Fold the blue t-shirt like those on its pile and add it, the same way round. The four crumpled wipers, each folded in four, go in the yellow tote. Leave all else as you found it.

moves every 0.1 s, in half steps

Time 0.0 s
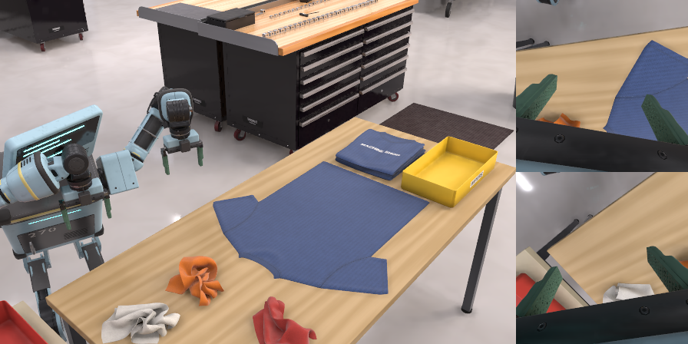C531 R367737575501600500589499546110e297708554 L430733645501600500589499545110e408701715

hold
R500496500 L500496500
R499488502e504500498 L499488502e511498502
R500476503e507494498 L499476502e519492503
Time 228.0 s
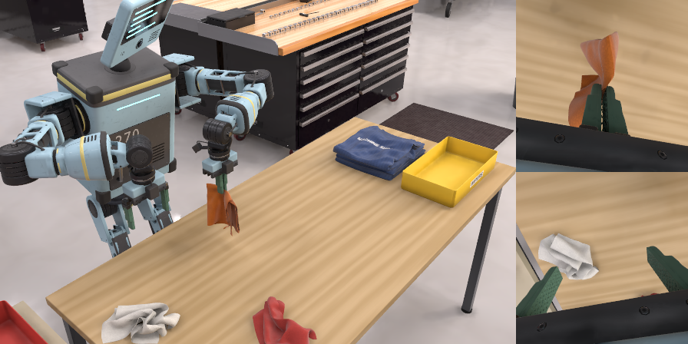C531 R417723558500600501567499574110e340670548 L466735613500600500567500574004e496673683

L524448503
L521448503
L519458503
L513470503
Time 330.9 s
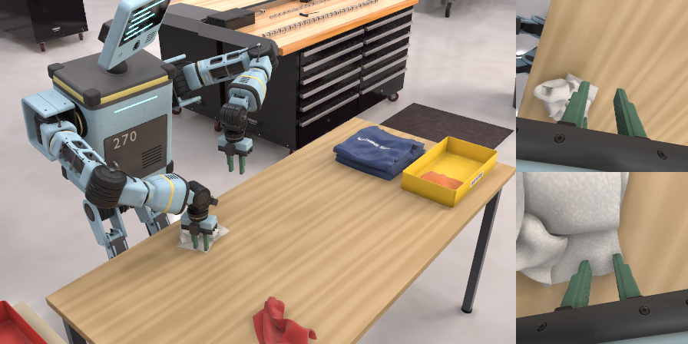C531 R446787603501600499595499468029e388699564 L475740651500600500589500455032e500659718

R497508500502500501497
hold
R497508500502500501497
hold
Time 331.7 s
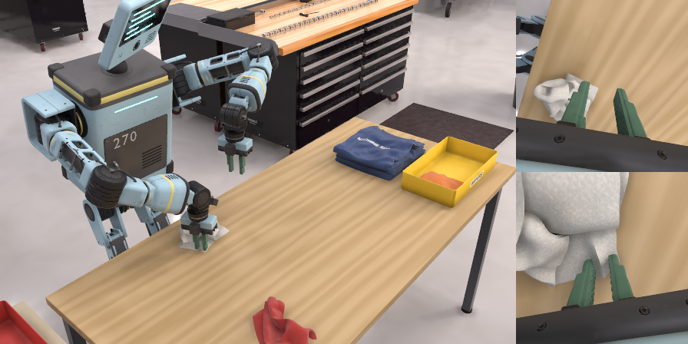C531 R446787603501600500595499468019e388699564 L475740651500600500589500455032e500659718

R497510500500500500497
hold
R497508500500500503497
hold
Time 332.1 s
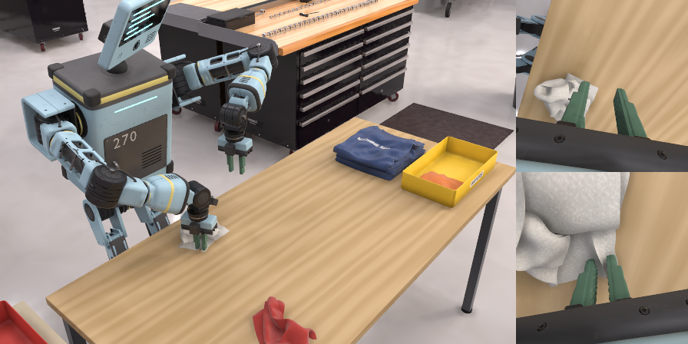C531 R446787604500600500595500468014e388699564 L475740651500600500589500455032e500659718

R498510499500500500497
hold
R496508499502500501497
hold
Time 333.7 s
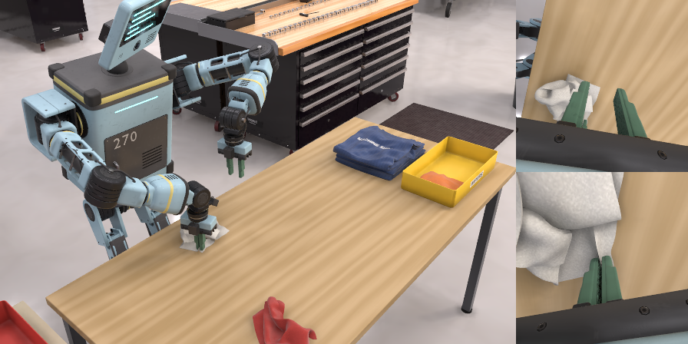C531 R445786602500600500593500464003e387698562 L474743649500600500585500448032e500661715

R492484482500508500500 L484536478500516500500
R489488482500510500500e489484488 L484536475500514500500e499510459
R485492484500512503500 L484538475500512500500
R483494483500516503500 L483538474500508500500
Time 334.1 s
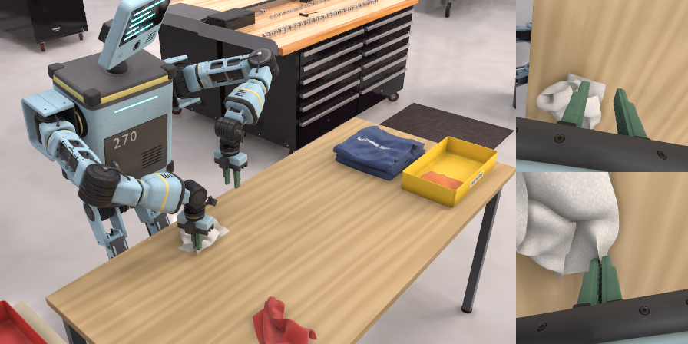C531 R443783598499600500590500457003e385695560 L471751644500600500579500439032e500664706

R482496478500516500500 L483540477500506500500
R480494477500516500500 L481538476498504499500
R479496476500514500500 L481540476498504499500
R477498475500514500500 L480540477499504502500
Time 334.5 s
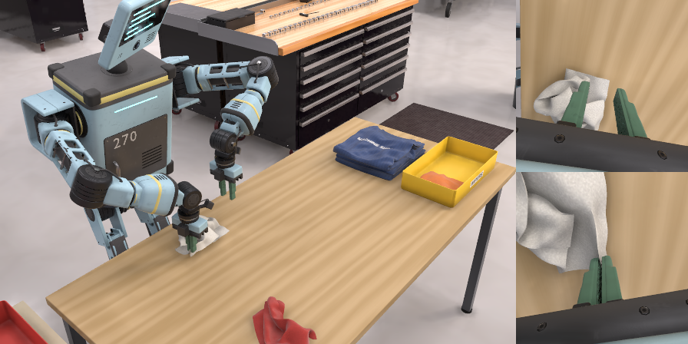C531 R439782593499600500585501447003e380694556 L467759639501600500577500436032e499669697

R477498475500512500500 L481540476499504502500
R477498475499512502500 L480538474500504500500e492520458
R477498475499512502500 L480538474500504500500e489520458
R479498476500512500500 L481536476500504500500e489522464
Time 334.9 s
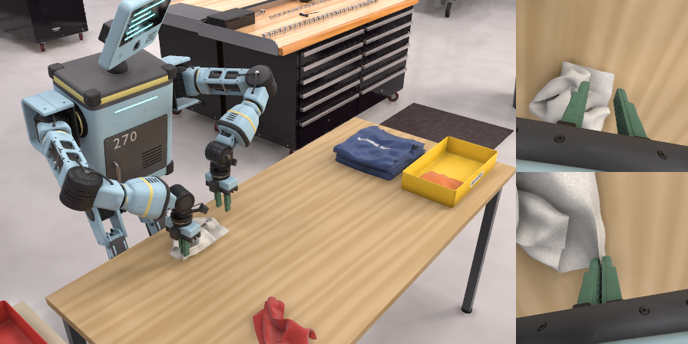C531 R433781588499600500580501439003e374693552 L463768633500600500575500434032e497674689

R483498480500508500500 L486530480
R486502485500506500500 L491524486500502500500
L495512493
R498500499
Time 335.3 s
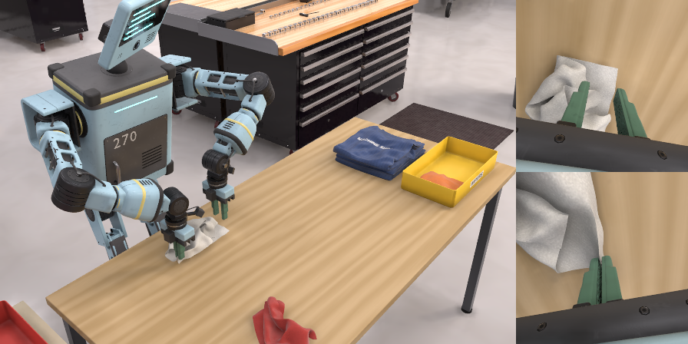C531 R431781585499600500576500436003e371693550 L460772630500600500574500433032e496677684

hold
hold
hold
L500522503500500500497
L502542504
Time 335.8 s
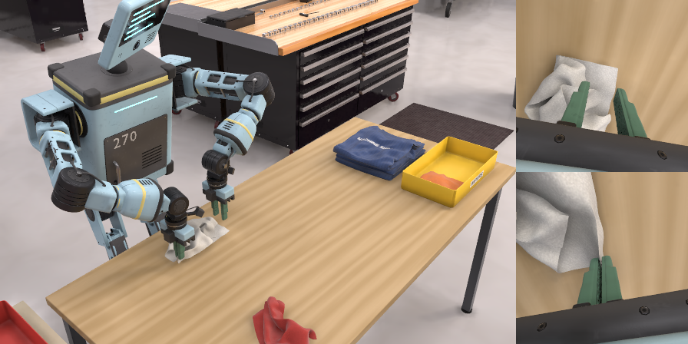C531 R430781585499600500577500436003e371693550 L460774630500600500574500433032e496678684

L503552505
L505548504499500502500
L503530503
L502510501
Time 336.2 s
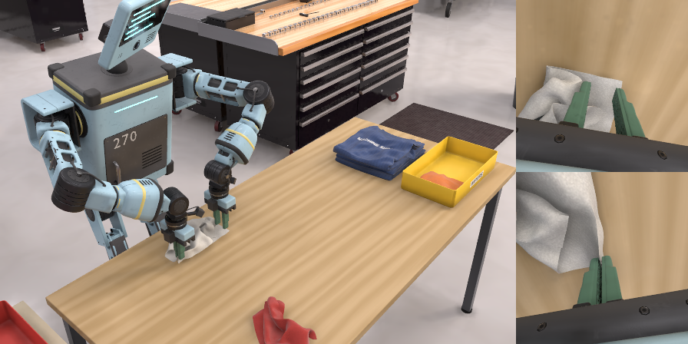C531 R431781585499600500577500436003e371693550 L461784631499600500574500433029e495685684

hold
hold
L500510500
L501518498e495506490
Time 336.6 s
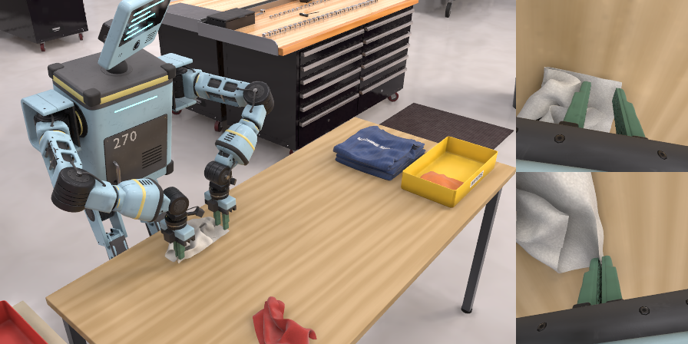C531 R431781585499600500577500436003e371693550 L461785631500600500574500433029e495686684

L500522500501498498500
L500518497
L500514500
L500506500
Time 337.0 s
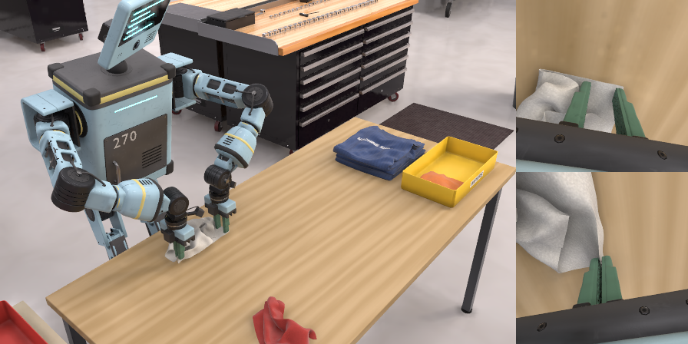C531 R430781585499600500577500436003e371693551 L461787631500600500575500434030e494687682

hold
hold
L500506500500500500497
hold
L500506500500500500497
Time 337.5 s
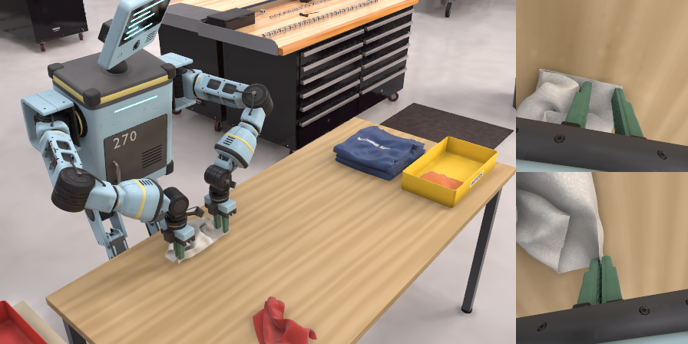C531 R430781585499600500577500436003e371693551 L461788631500600500575500434027e494687682

hold
L502506501498500499497
hold
L502506501500500500497
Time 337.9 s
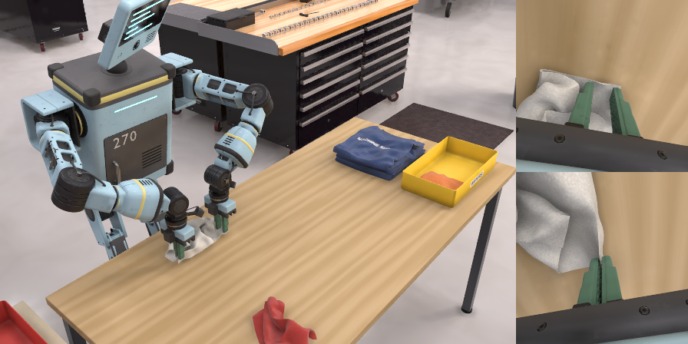C531 R430781585499600500577500436003e371693551 L461787631500600500575500434022e495687682

hold
L502506501500500500497
hold
L502506501500500500497
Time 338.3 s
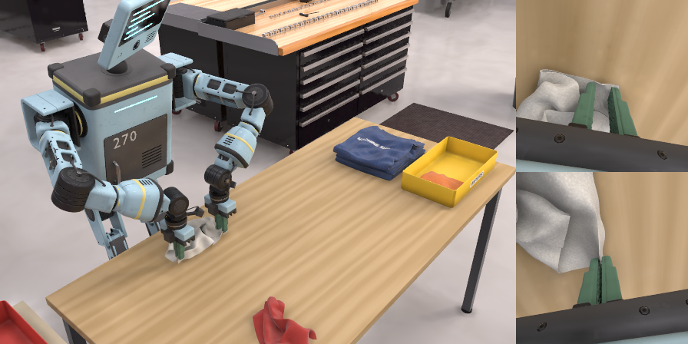C531 R430781585499600500577500436003e371693551 L461788631500600500575500434018e495687682

hold
L502506501501500498497
hold
L502506501500502500497
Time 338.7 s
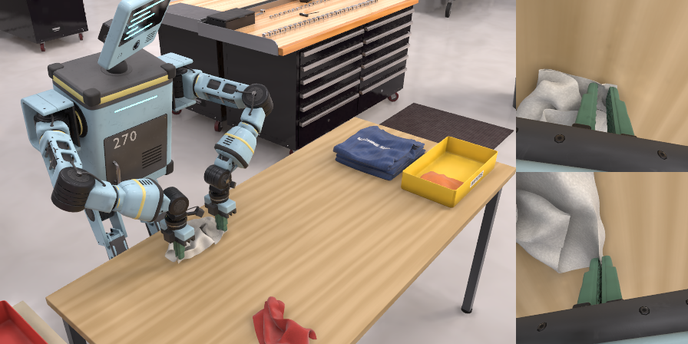C531 R430781585499600500577500436003e371693551 L461788631500600500575500434013e494687682

hold
L500506503500500500497
hold
L500506503500500500497
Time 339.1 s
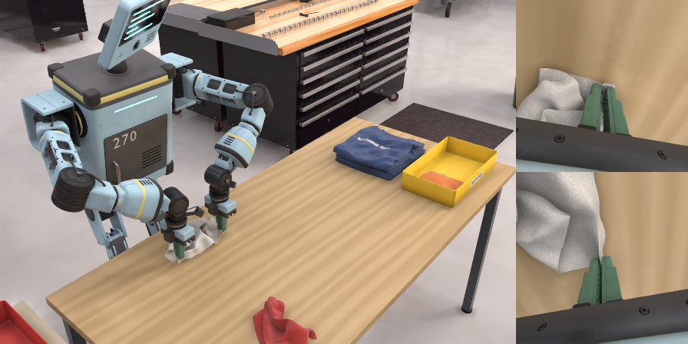C531 R430781585499600500577500436003e371693551 L461788631500600500575500433006e495687682

hold
hold
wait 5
R501496498500502500500 L503498503
R501490498 L507488504501500498500
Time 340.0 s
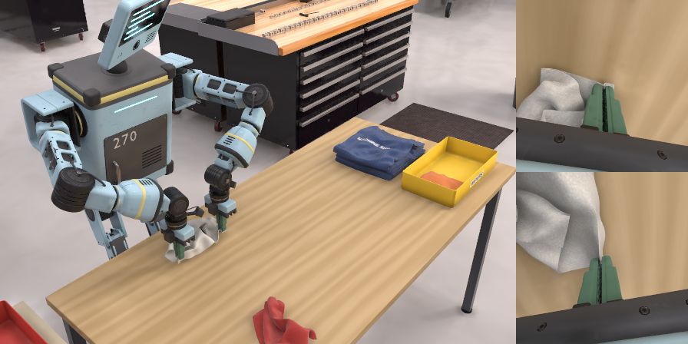C531 R430781585499600500576500435003e371693550 L461787631500600500575500433002e495687683

R501484498500502500500 L511472502
R501478498500502500500 L513460503
R501476498500504500500 L513458503
R501476498 L514460502502500501500
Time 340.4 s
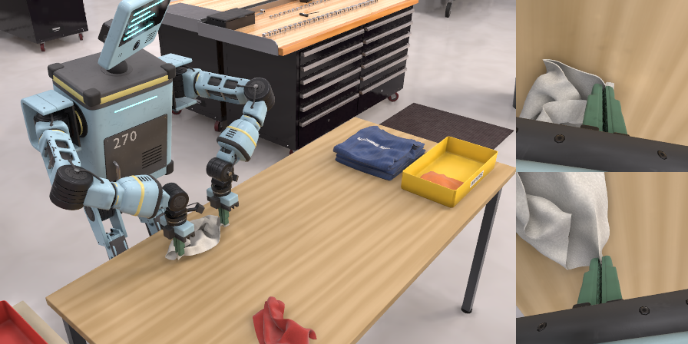C531 R431776584500600500575500434003e370690550 L464780632501600500575499433002e496682686

R503474500 L514460502
R506470500 L517456502e505466515
R507460498 L520448502
R511452496500502500500 L524442500
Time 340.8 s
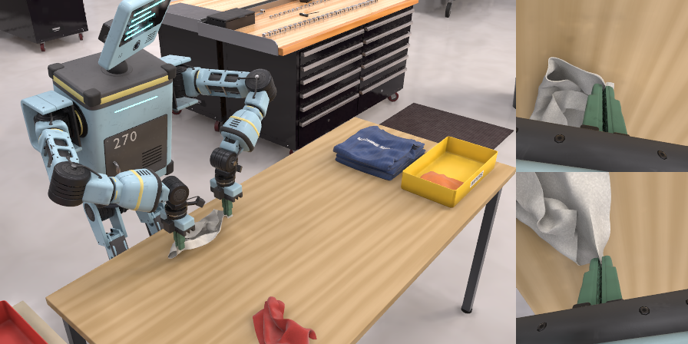C531 R432769584500600500575500433003e369687549 L468770632500600500575500433002e498675689

R517446496 L527442497
R520444496e506466502 L528442495
R521442494e507464504 L528440495
R522440496 L528440495
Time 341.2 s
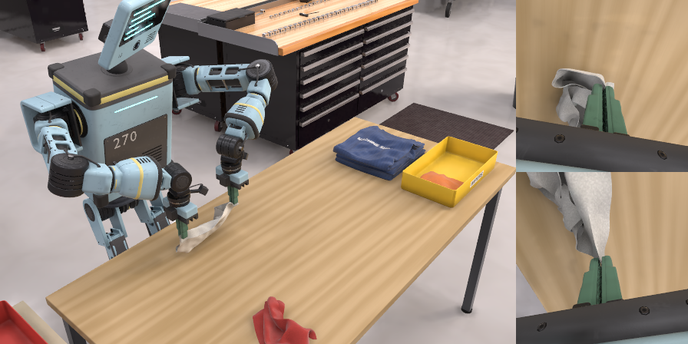C531 R436757583500600500574500433003e370680549 L473757631500600500574500433002e498668695

R522442496 L529442494501500498500
R524442494 L528442493
R525440493 L529442491e495470512
R524440494 L531444492e495472512
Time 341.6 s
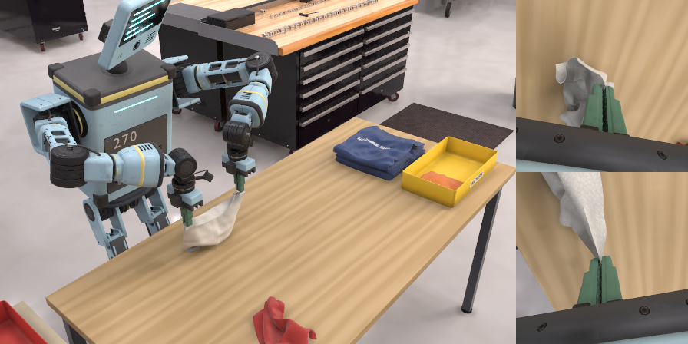C531 R441744582500600500574500433003e372674551 L480744629500600500574500433002e498663698

R525442493 L532444491e496476510
R526446491 L532446491e498480506
R531444490 L535446488e496480505
R530446487 L536446486
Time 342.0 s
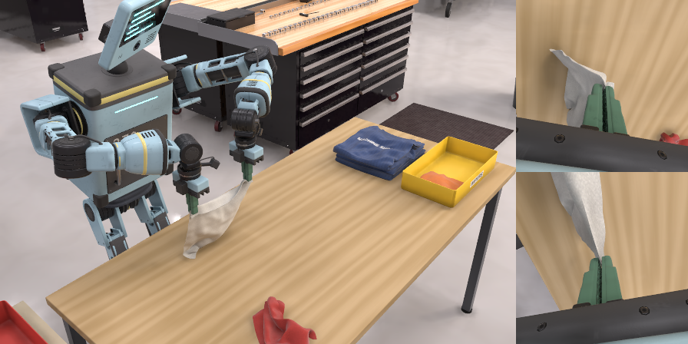C531 R446732580500600500574500433003e375668553 L487732627500600500574500433002e497658700

R532448485 L537446485
R533452487 L537450485
R537450485 L539450483
R537452482 L540452482
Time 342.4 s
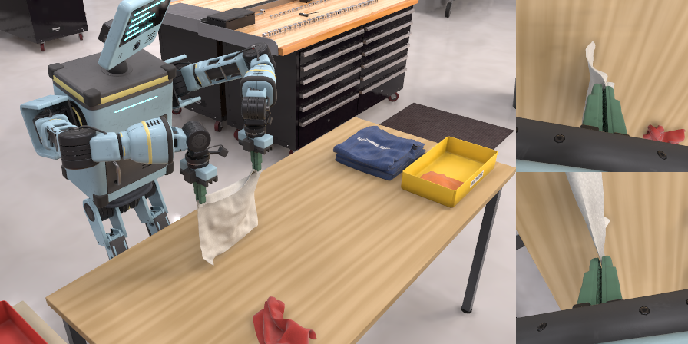C531 R453720577500600500574500433003e379664557 L495721624500600500574500433002e496655699

R540454479 L541454480
R540456479 L540456479e489484477
R534466482 L534466479
R526478486 L526478486
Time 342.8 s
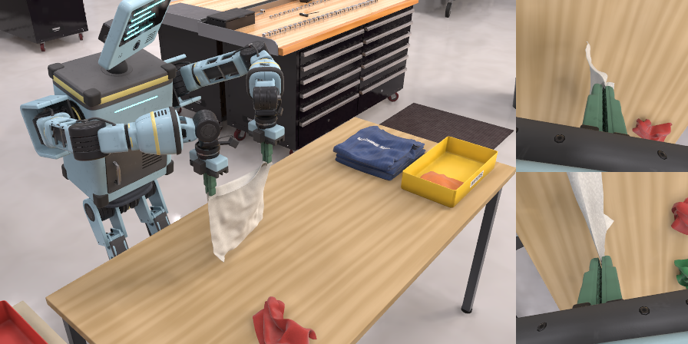C531 R461711573500600500574500433003e385661562 L503712619500600500574500433002e494652695

R514492491 L514492493
hold
hold
hold
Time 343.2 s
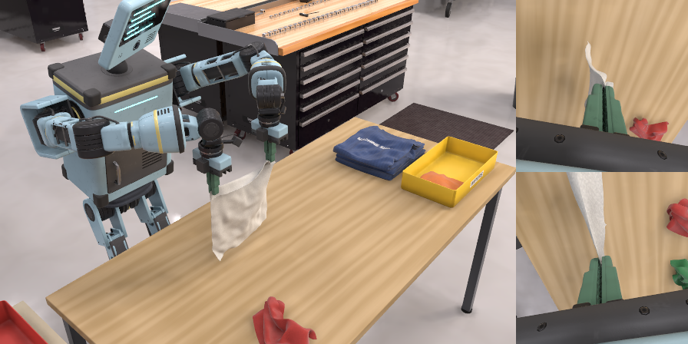C531 R463710572500600500574500433003e387661563 L505711619501600500574500433002e494653694

R500500500 L500500500
hold
hold
hold
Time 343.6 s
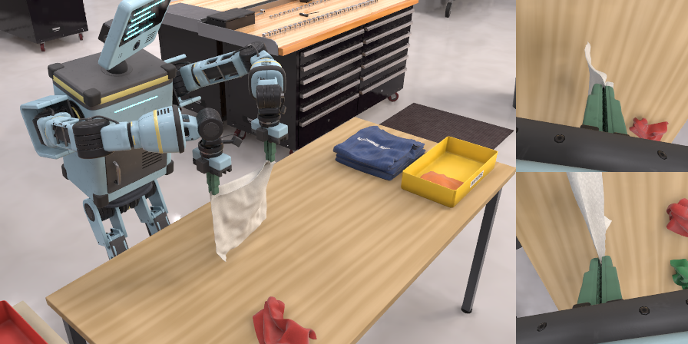C531 R463710572500600500574500433003e387661563 L505711618501600500574500433002e494652694

hold
hold
hold
hold
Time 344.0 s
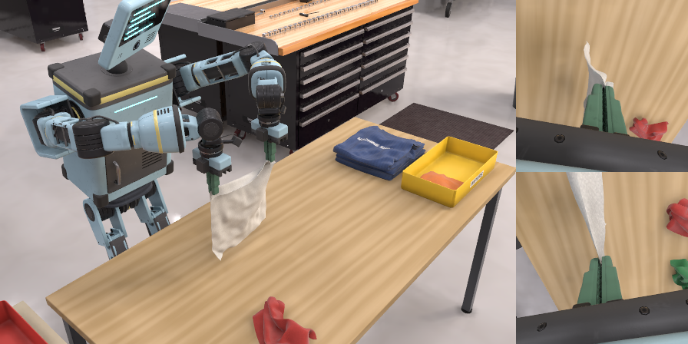C531 R463710572500600500574500433003e387661563 L505711618501600500574500433002e494652694

hold
hold
hold
hold
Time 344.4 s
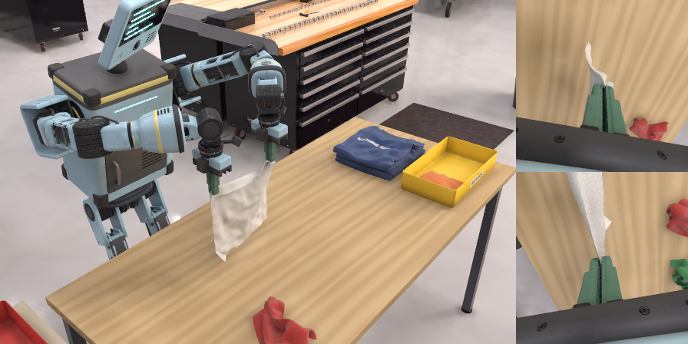C531 R463710572500600500574500433003e387661563 L505711618501600500574500433002e494652694

hold
hold
hold
hold
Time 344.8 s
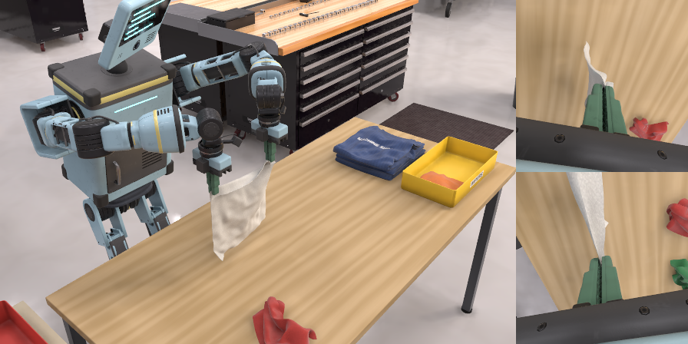C531 R463710572500600500574500433003e387661563 L505711618501600500574500433002e494652694

hold
hold
hold
hold
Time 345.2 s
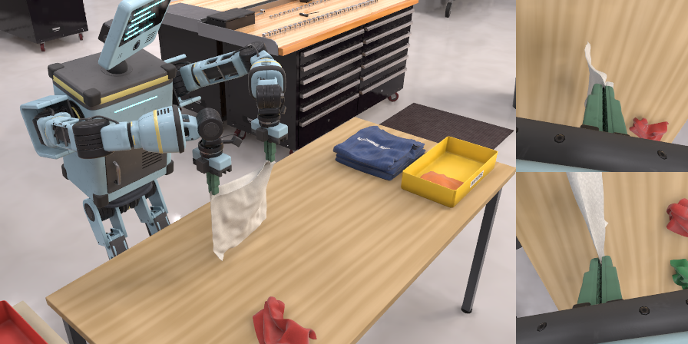C531 R463710572500600500574500433003e387661563 L505711618501600500574500433002e494652694

hold
hold
hold
hold
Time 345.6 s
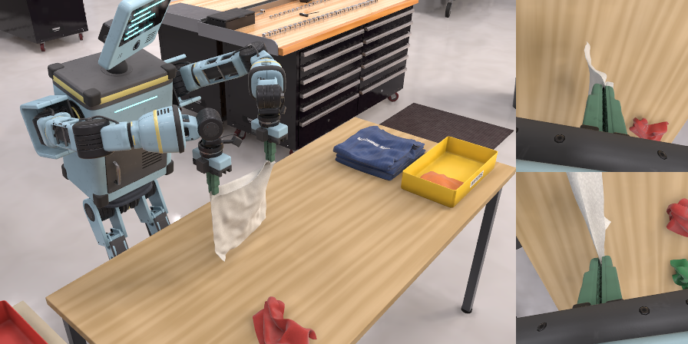C531 R463710572500600500574500433003e387661563 L505711618501600500574500433002e494652694

R500510500498500499500 L500510500498500499500
R500524500497498495500 L500522500497500497500
R499540502494498492500 L500538503494500495500
R495548506492500491500 L497546503492500491500
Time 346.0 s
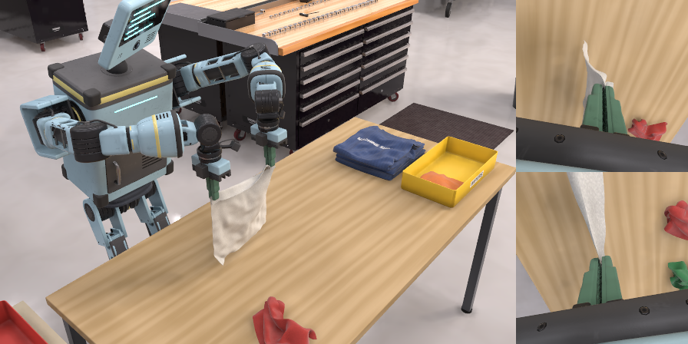C531 R463716572504600497575495434003e385663561 L505717619504600497574495433002e495654695

R489550509492500491500 L492548509491500489500
R484546512492500491500e479506481 L487546512491500492500e509506526
R476540519494500492500 L477538520492500493500
R469532526495500493500 L471530527494500495500
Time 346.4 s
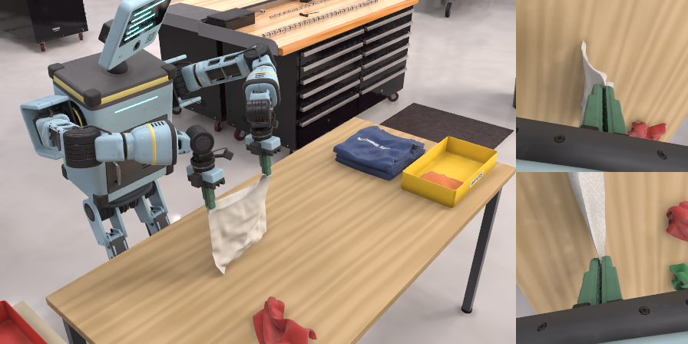C531 R459726575510599491574487434003e381665557 L501726622510599491574487434002e497656701

R465526531 L466526529495500496500
R464524532497500497500 L464526532498500496500
R464526529497500497500 L465528531
R465528531 L466528529498500499500e503500521
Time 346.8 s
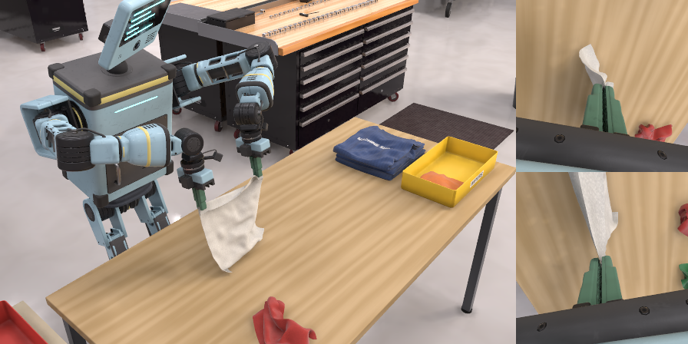C531 R451731582513599489574483434003e376665555 L493731629512599489574484434002e498657707

R465530531498500499500 L467530532
R465530531 L467530532
R466530529 L465530531500500500500
R465532528502500501500 L465532531
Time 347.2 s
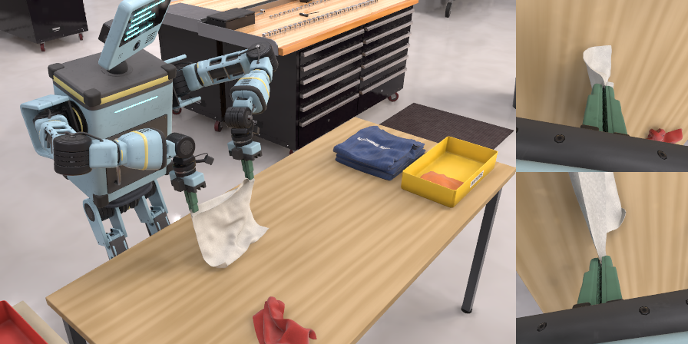C531 R444738589513598488574482435003e375667553 L486738636513599489574483434002e499658710

R465530528 L466530529
R466530529 L466530529
R465530531e500506500 L466532529e502506507
R465532531502500501500e502508501 L466534529502500501500e502508504
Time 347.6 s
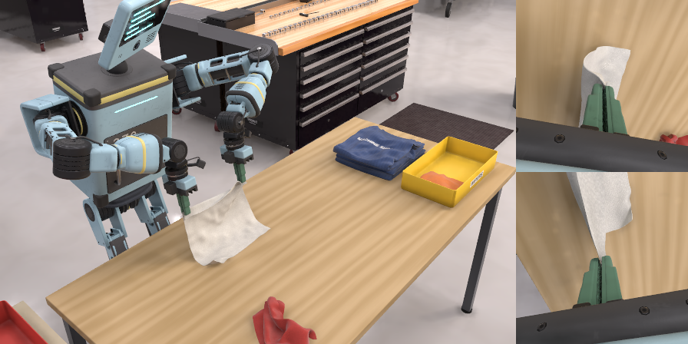C531 R437745595513599489574483434003e374670552 L479745642513599489574483434002e500661712

R466532529503500503500e503512500 L466532529503500503500e503512503
R464534529503500505500 L465534531503500505500e504516501
R466534529503500505500 L466534529503500505500
R466532529505500504500 L466532529505500504500
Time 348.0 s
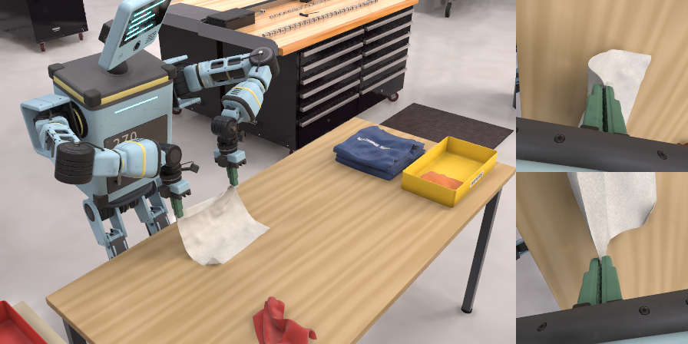C531 R430752602510599491574487434003e375673552 L472752648509599491574487434002e501664713

R466534529505500504500 L468534530505500504500
R468534528505500504500 L468534528503500505500
R475528523505500504500 L475528523503500505500
R481518515 L481520518e502520501
